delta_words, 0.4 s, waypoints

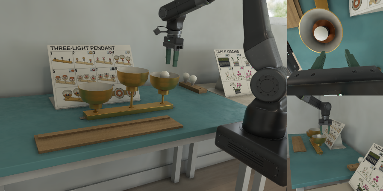R 145 206 1245, 0 100 -1, -41 0 91, 55. Base. Camera 416, 2 29 96, 100 -6 0

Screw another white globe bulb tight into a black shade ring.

R right 42 down 21 away 75 ccw 31 B500500500
